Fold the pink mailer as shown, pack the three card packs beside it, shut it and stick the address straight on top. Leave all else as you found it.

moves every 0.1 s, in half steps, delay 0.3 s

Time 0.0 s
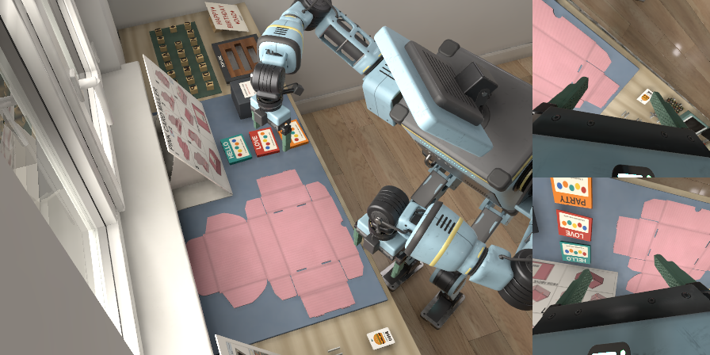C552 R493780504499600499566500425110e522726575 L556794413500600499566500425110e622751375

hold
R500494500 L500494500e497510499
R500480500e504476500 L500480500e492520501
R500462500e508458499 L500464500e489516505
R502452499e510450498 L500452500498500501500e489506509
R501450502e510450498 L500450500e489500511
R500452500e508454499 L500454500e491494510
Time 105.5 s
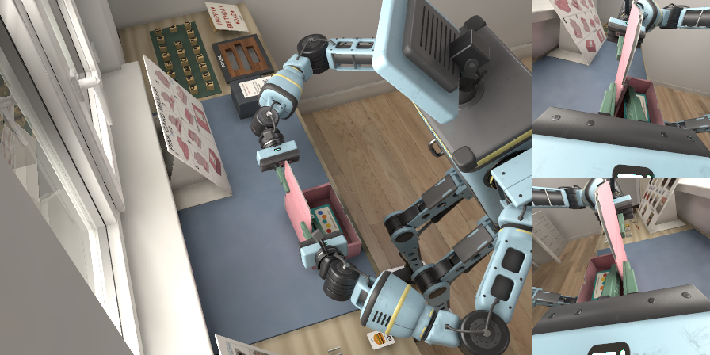C552 R505792465530529409405500468008e528772581 L516792440471529591595500530025e601776356

L511500500
L506498493
L517492456
R500500500499500503500 L527482419499500498500
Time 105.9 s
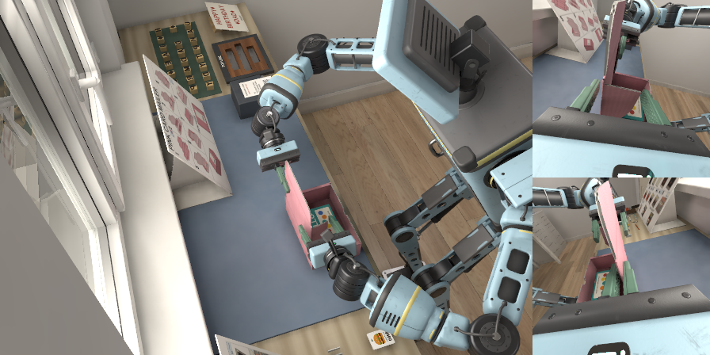C552 R505792465530529409405500468008e528772581 L520793440470529591595500531072e605776354

R512502504494500518500 L517460415488502492500
R525506507490502532500 L493438436476504484484
R531510511486500540500 L471422462465504478500e451416501
R531512511486500540500 L461420484461504475500
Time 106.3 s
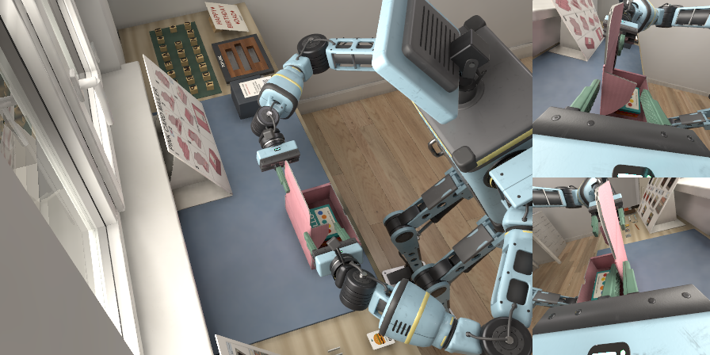C552 R505792465530529409405500468008e528772581 L524791431470530591595500531072e612774350

R531512511486500540500 L460434519462504477500
R529512512488500540500 L466458555467504479500
R518508508493500525500 L477486585476502484500
R508504503 L484506602482500488500
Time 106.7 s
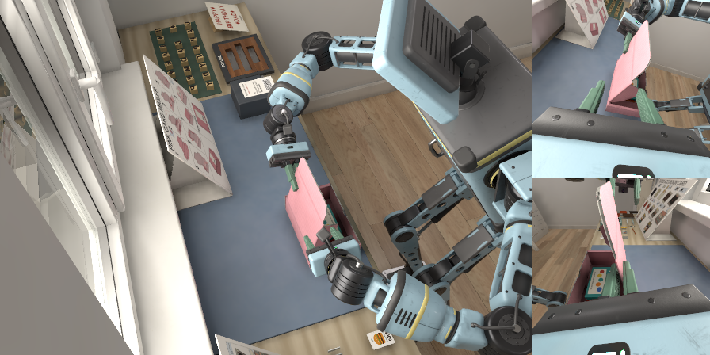C552 R510793467522528406409471470008e532775588 L520775421479553582595493530056e603758351

L487514605484502492500e434470555
R502500499500498500500 L490514606485502491500
L506518604489500494500
L525526596491500495500
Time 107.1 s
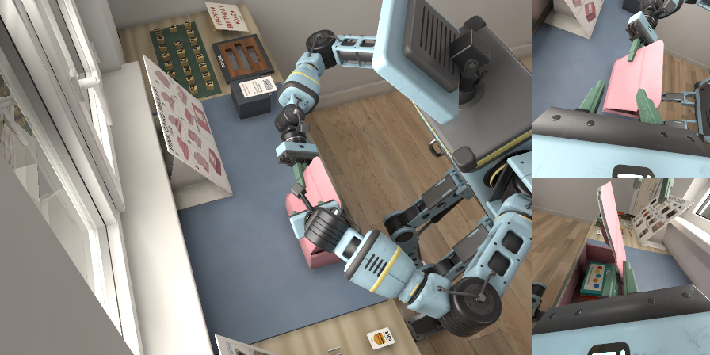C552 R514794469516526405416453473008e535777592 L514771438488571570594486530056e586749361

L537528563
L540528529
L534530510
L527534508
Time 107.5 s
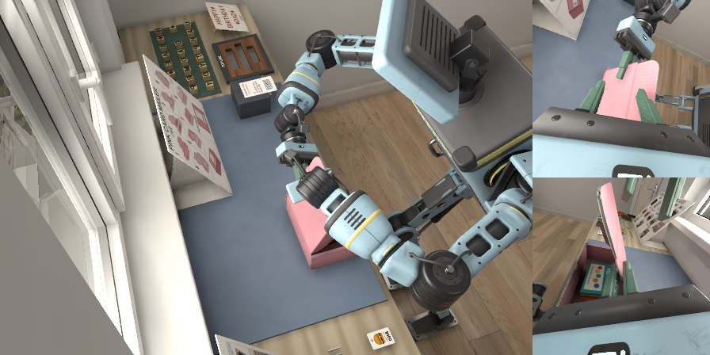C552 R514794469517526405416453473008e535776592 L515775460493578563594484531056e575744372

L523538508
L520538507
L512538502e503510497
L504538500499502498495
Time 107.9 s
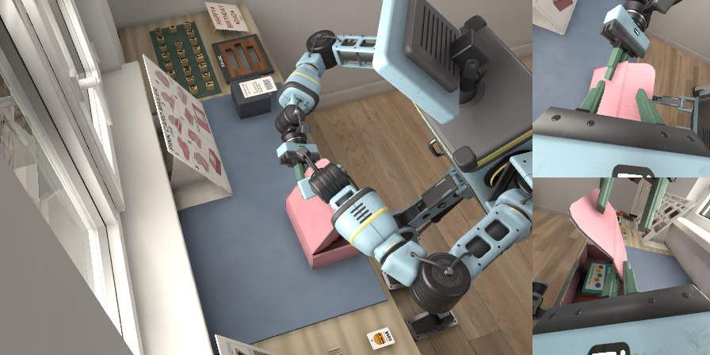C552 R515795469518527405417453471008e535777592 L522781464493578563593484532055e576746371

L499534498
L497528497498502501489
L494520496
L497518497
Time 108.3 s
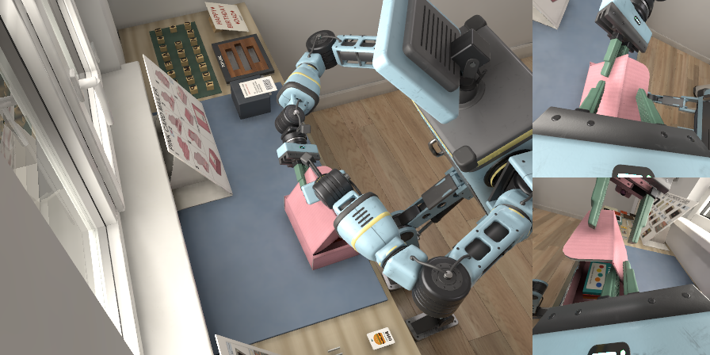C552 R515795469518527405417452471009e535777592 L524787465493577563594483531055e577748370

hold
hold
L501510497
hold
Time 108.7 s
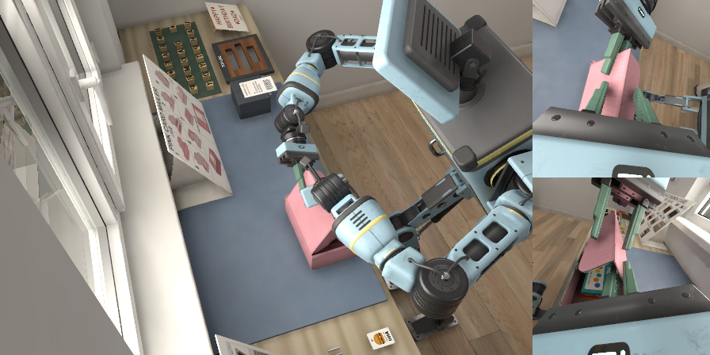C552 R515795469517527405417453472008e535776592 L523790465493577563594484530045e576750370

R500498500497500499540
R506502504497500499540
R512510508499500498540
R515514509499502498540
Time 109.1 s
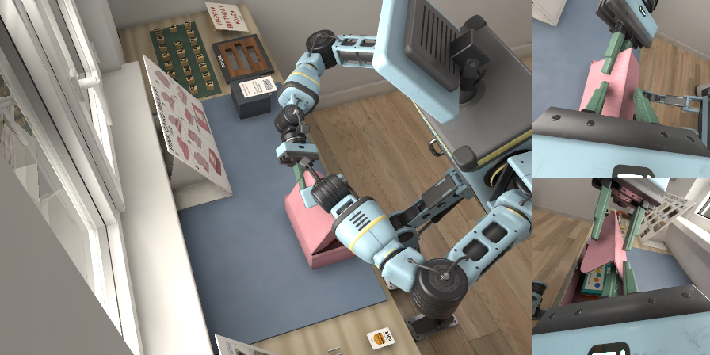C552 R515795469517527405416453472008e535776592 L523790465493577563594484530045e576750370

R515514509
R513514510
R513512510500500500505
R509508505
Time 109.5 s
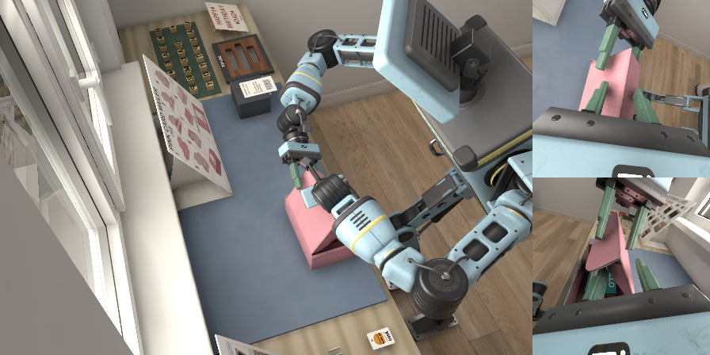C552 R517796470517525405416453473056e537777593 L524791465493578563594484530045e576750370

R501502508
R491494541
R483488579e535474553 L498508496500500500497
R480484597e544468560 L504510498498500505500
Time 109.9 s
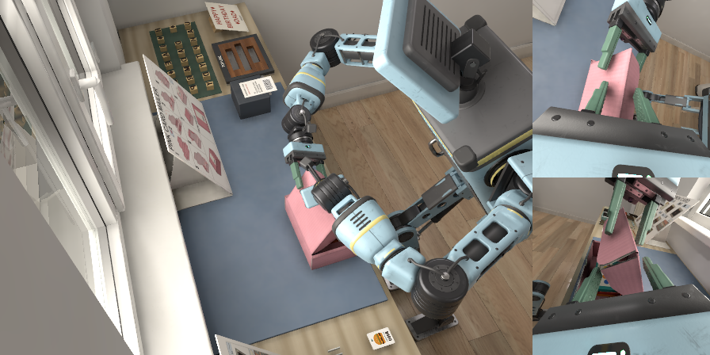C552 R519799472516525405416453473073e539778596 L524791465493578563594484530045e576750370

R473486591503498497460 L509514501494500511500
R440510544512492486460 L509514501493500514500
R406534498522488476460 L509514501495500515500
R401542474525486472460 L506514500497500514500
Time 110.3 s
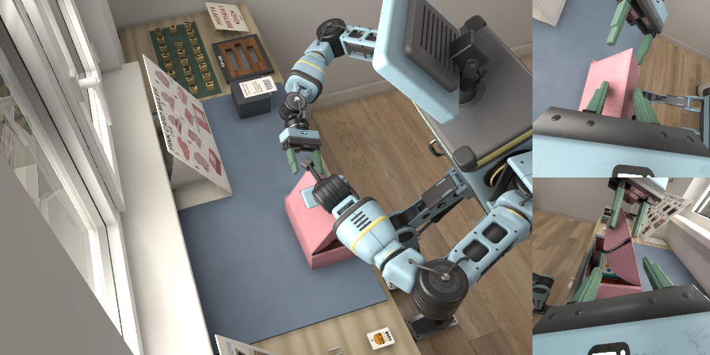C552 R516796486516526405416453473073e546774605 L524791465492578562594486530043e577751370

R411538474524488475460 L506512500496500512500
R430544466523488477500 L506512500494500511500
R464562444523488477500e444506391 L506514500493500514500
R500574422521490478500 L506514500493500516500
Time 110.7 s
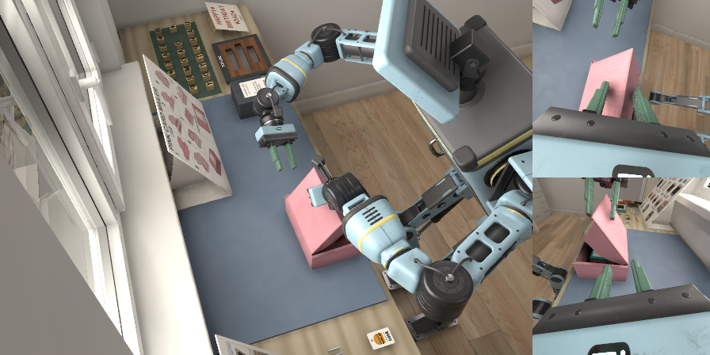C552 R500801490528534410413470462027e537775595 L526793466483578560595497531043e578749368

R530572416518492482500 L509514501495500515500e505492496
R545556425512494488500 L509514501495500515497
R544534445 L509516501493500516508
R536516466 L507516501493500516505
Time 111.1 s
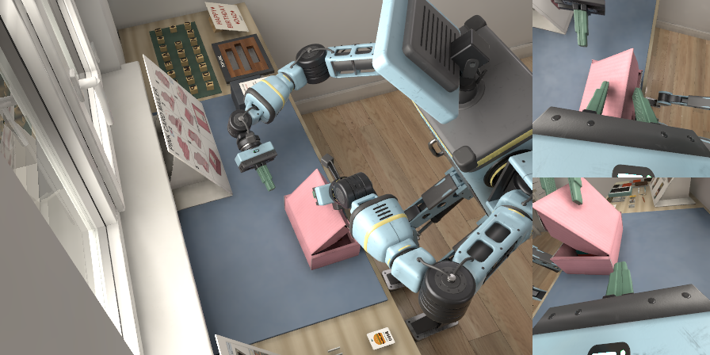C552 R491813479542542419413492451000e526777573 L528796466474578556595508531043e579748367

R517504484 L506516500492500518500
R505502496 L504516500493500520500
L503516501493500520500
L503516501493500520506
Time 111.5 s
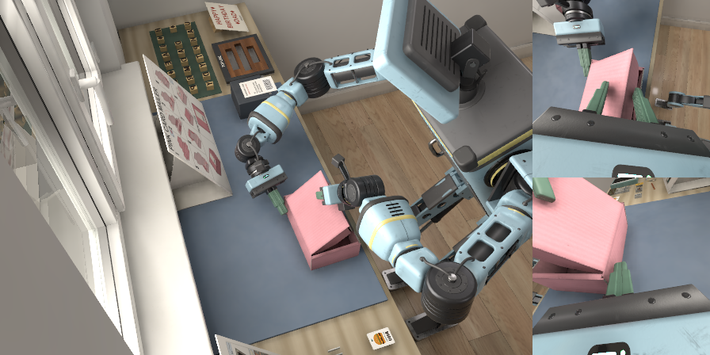C552 R500821466547544423414500448000e525781565 L530799467465577554593521531043e580748367

L502518499493500520500e499520503
L502518499493500520500e499520503
L499518498491500521500
L499520498491500521500
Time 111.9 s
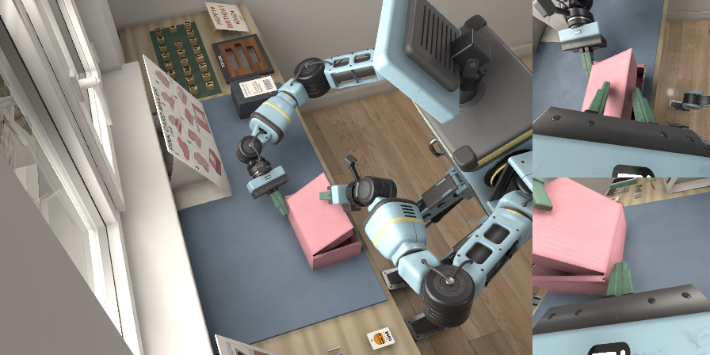C552 R500821466546544423414500449000e525781565 L531801467454573550589536529039e580752366

L501528497490498528500
L502530499490498528500
L499518498493498516500
L495506498
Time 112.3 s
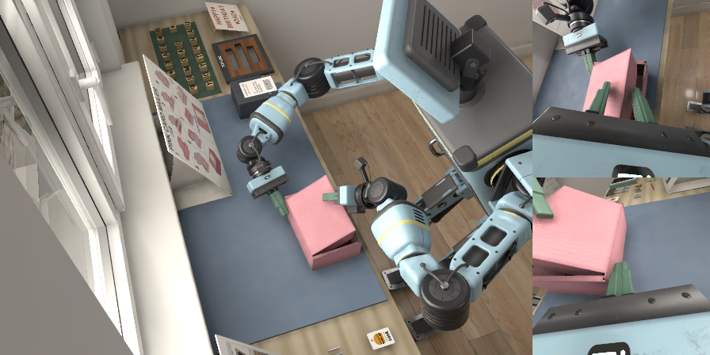C552 R500821466546544423414500449000e525781565 L533805468443568547582551526038e580757367

hold
hold
L497498499503498477510e489456500
L502494499510496450508
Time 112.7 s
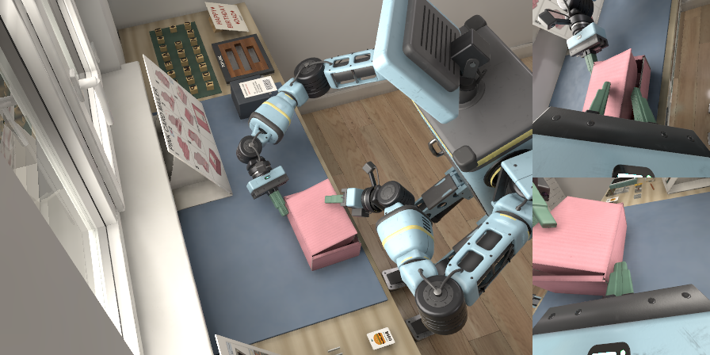C552 R500821466546544423414500449000e525781565 L534808468435562544575562524038e580764368

L505494502510496440500e485426511
L508498503508496440500
L510502502504496442500e486482514
L510506504503498445500e486506514
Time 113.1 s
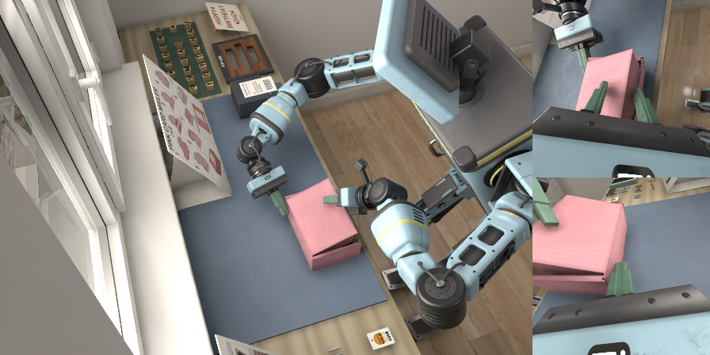C552 R500821466546544423414500449000e525782565 L534808468449573546586542528046e579757368

L510510504502500452500
L508514503498500460500
L506522504498500468500
L505526502498502475500
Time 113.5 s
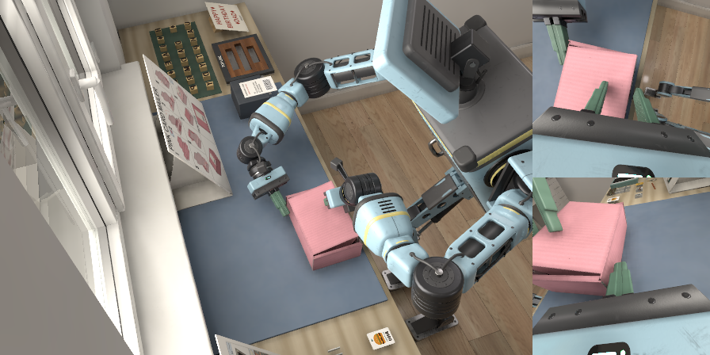C552 R501821466546544423414500448000e525782565 L536808469482586547595502531046e576751371

L503522501498502486500
L502516499
L502512499499500498500
hold
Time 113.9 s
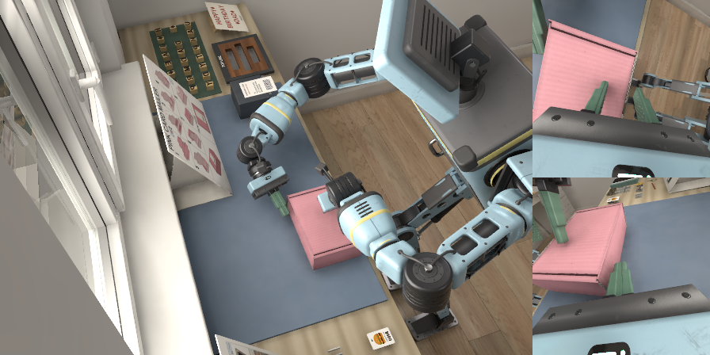C552 R501822466546544423414500448000e525782565 L537813469502589546594482530046e572754375

hold
R477464533502500499534 L498480496499500498484
R457428568 L494450490
R457410585 L480442472496500506500
R474416589499502498500 L469458450492500512500
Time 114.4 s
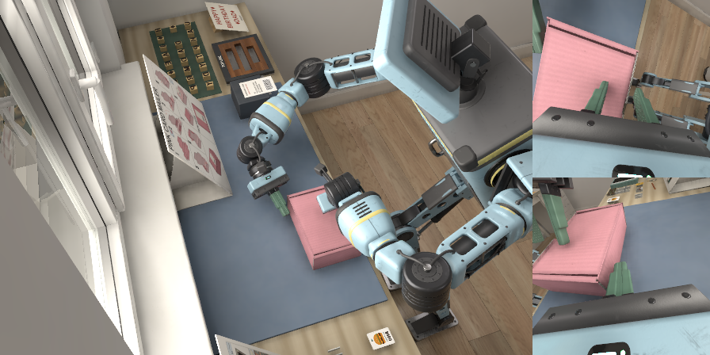C552 R501821466546544423414500448000e525782565 L537813469502589546594482530046e572754376

R488434596501518482500 L463468437491500515500
R497456603503534466500e543476604 L461472436491500515500e525472477
R502474614505544459500e559478612 L460474439491500515500
R503480622504546457500e574478610 L463476442490500513500
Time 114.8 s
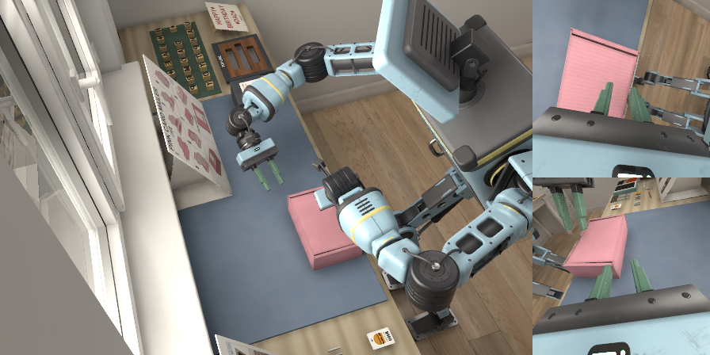C552 R493804483546544423414500449034e526773576 L534803463499590543594486531030e574749373

R504484624503546455500e581474601 L478484462493500509500
R503486622505548455500
R503488622505548455500
R504486624503546455500
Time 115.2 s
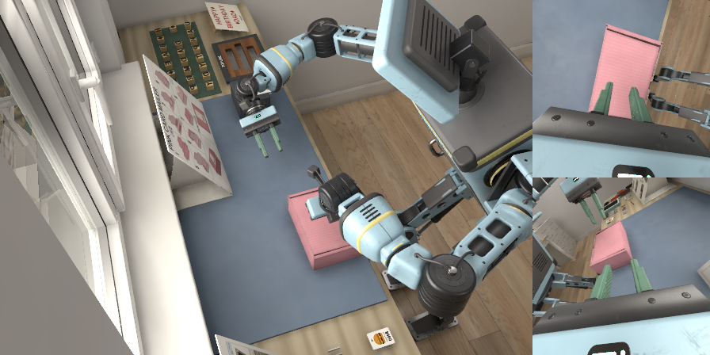C552 R493797507532535412406527477034e538768599 L525797449490593537595498531030e579743368

R504490624499542455500
R503494627494542453500
R504500626486540452500
R504504626480536452500
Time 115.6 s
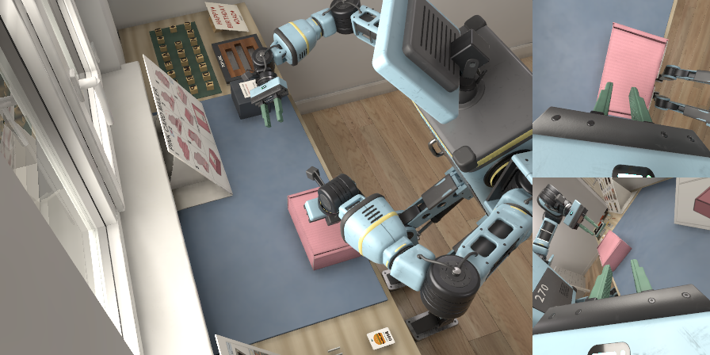C552 R494794534509530405419558510034e557760617 L524796448488593536595500531030e579743367

R502506625478536451500
R502506625476536452500
R504506626476536453500
R503508628478538453500
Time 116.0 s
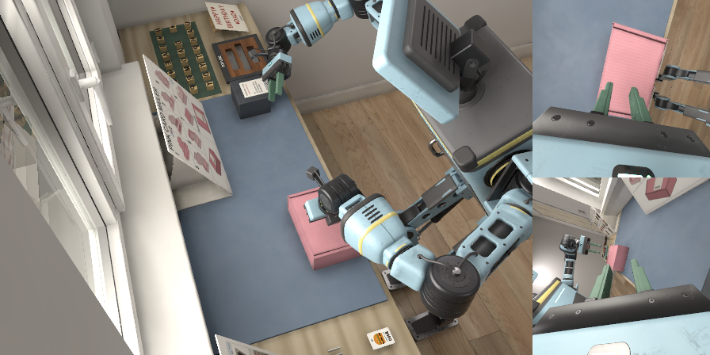C552 R495794562490521403451584523034e571752625 L524796448488593536595500531030e579743368

R501508629478538453500e518498506 Le501500502
R502510620479534455500
R501506571487520473500
R500504522
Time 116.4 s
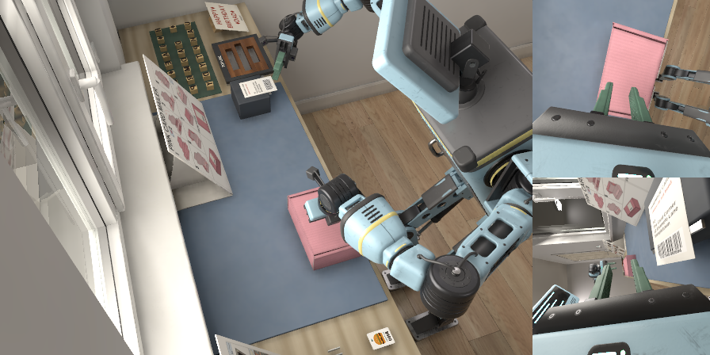C552 R495795590468511406490598515034e576749626 L524796448488593536595500531030e579743368

R499500498
R498500496500500500500
R500504496
R501528482499500503500
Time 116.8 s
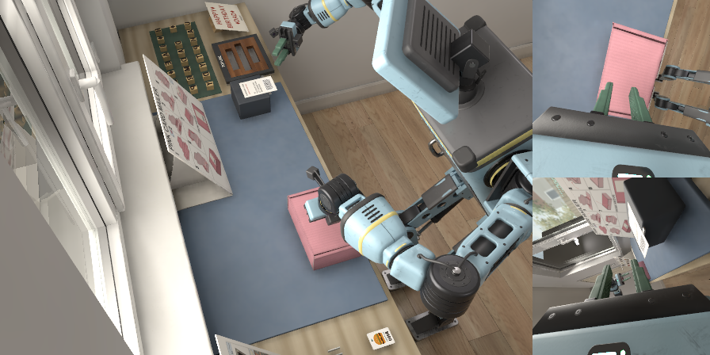C552 R496796607456510411513599504034e578749627 L524796448488593535595500531030e579743368

R501554467498500505500
R496564454499500507500
R489556453499500507500
R478534457
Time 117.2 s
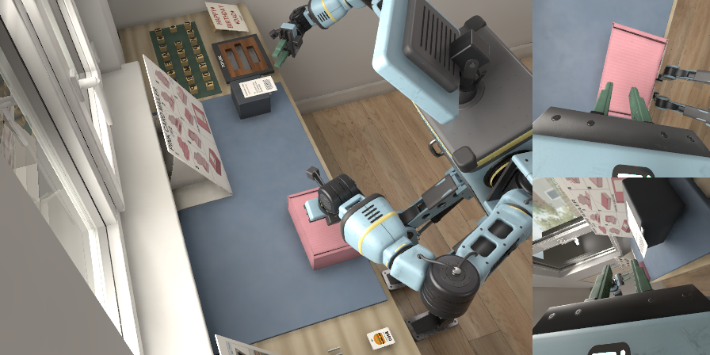C552 R496799606455509411512599504034e577750627 L524796448488593535595500531030e579743368

R471516467500502500466
R481504480
R493500494500500500500
L500500500
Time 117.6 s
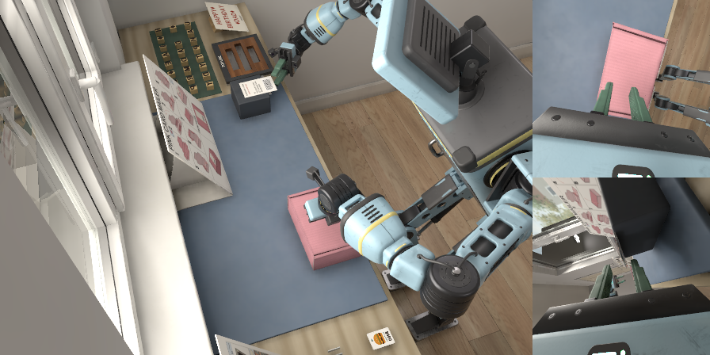C552 R493810596455506411508600503034e572756625 L524797448488593535595500531030e579743368

R501500502
hold
hold
hold
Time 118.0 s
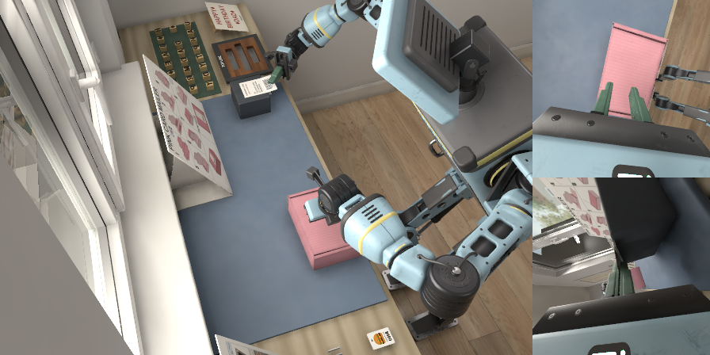C552 R491811593455506411508600503000e571757624 L524796448488593535595500531030e579743368

R500498500
R500486500498500505500
R501470502498500510500
R501464502496500510500
R503460497496500510500
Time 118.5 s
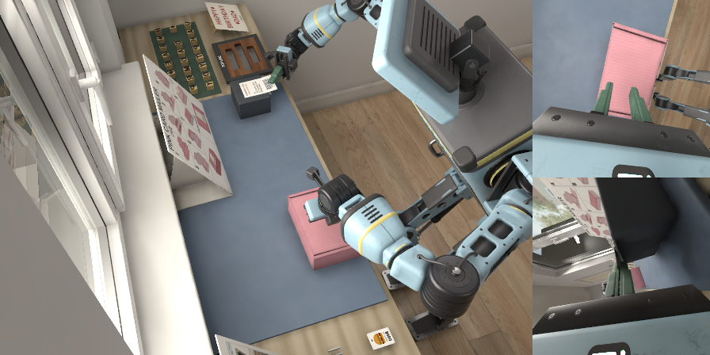C552 R491810593455506411508600502000e571756624 L524797448488593535595500531030e579743368

R519452468
R537446437499500503500
R544464408
R544490387e531478507
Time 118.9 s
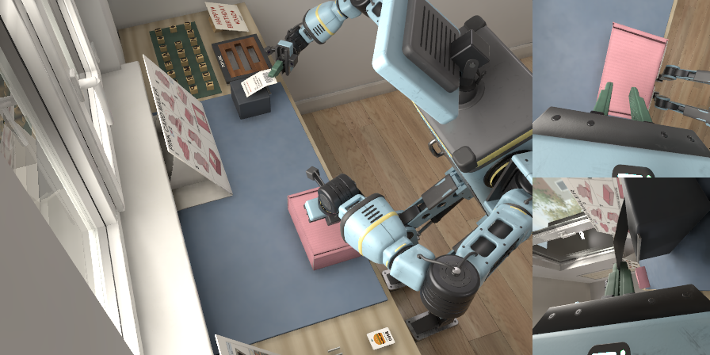C552 R492802593454500411501600500000e573754625 L524797448488593535595500531030e579743368

R542504377e524494505
R539506375e507502501
R541506375
R542506377
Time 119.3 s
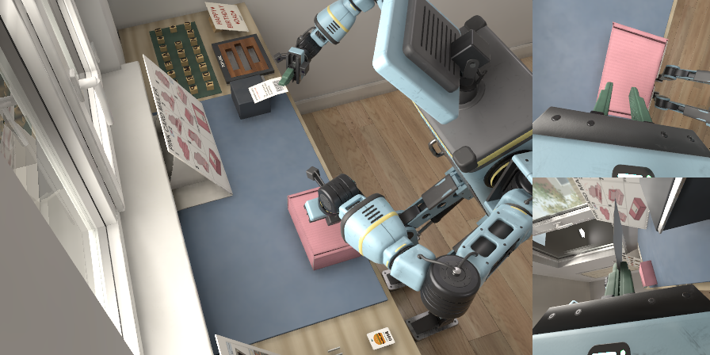C552 R501796571454500411500600500000e582745628 L524796448488593535595500531030e579743368

R542506377
R541506375
R540506377
R540506377
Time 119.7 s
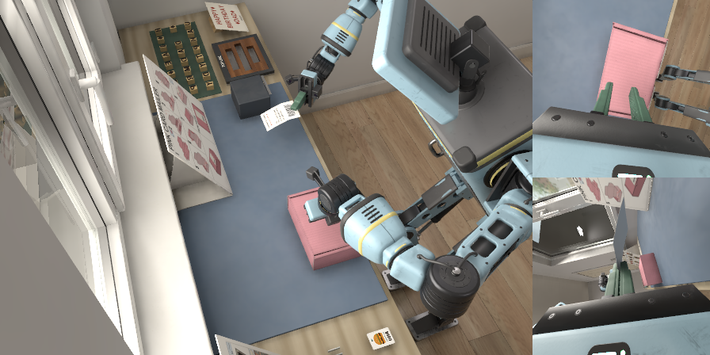C552 R510798544454500411500600500000e582747628 L524797448488593535595500531030e579743368

R540506377
R540508377501502502500
R538506378e414572445
R538506378e409574427
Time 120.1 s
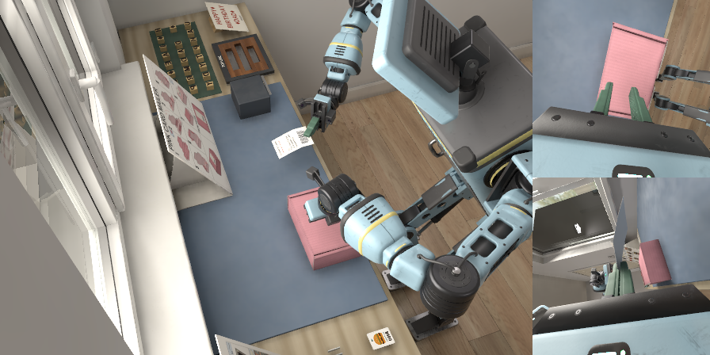C552 R519799517455500411500600500000e572755625 L524796448488593535595500531030e579743368

R538508378e411578409
R540510377502500499500e415580394
R541508379e424576380
R539506384e434562372
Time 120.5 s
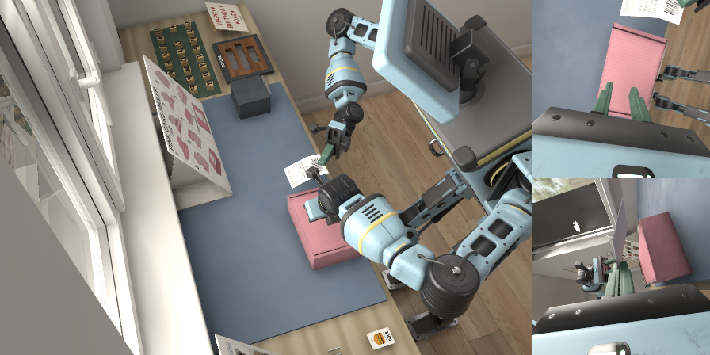C552 R528800489455499411500600499000e554771613 L524796448488593535595500531030e579743368

R525504429e460530415
R508502477
hold
hold
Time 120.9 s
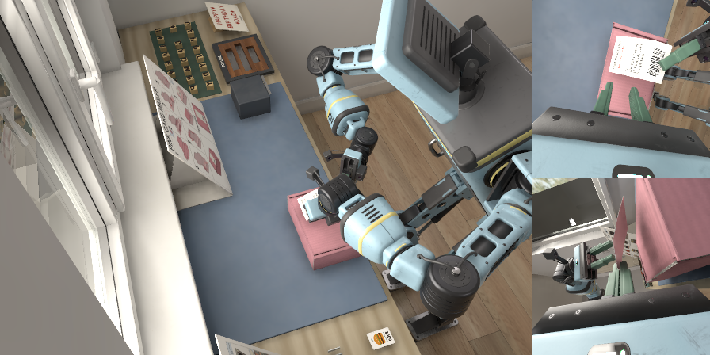C552 R536802464455500411500600500000e537787587 L524796448488593535595500531030e579743368

R500500500
hold
R499508498501500497500 L495508509499502492500
R497524497503500492500e487490490 L485522528495504478500
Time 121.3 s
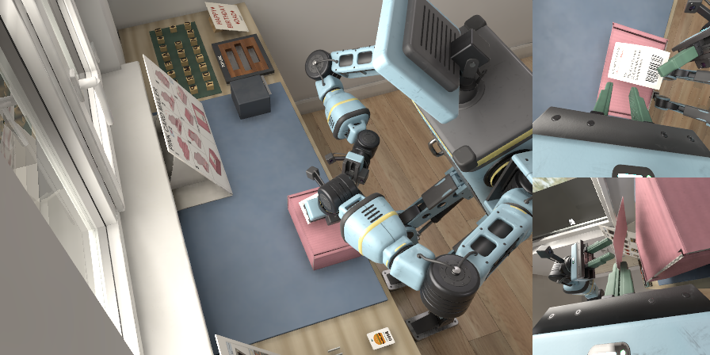C552 R536802463455500411500600500000e536788584 L524797448488593535595500531030e579743368

R497536497502498490500e486490488 L479532539491504469500
R497536497 L476536542491504467500
R500528500501500497500 L480538536492504471500
L486544530495504476500
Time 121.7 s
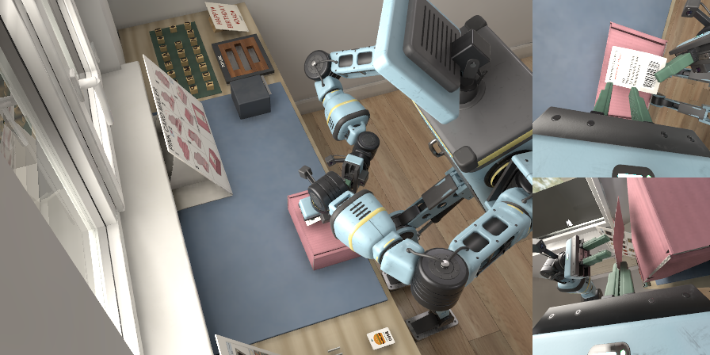C552 R536805463455502411503600501000e535787582 L522800451499594533595491530030e575744372

L491548519496502486500
R500500500 L497544508
L500532500
L499516498500500500500
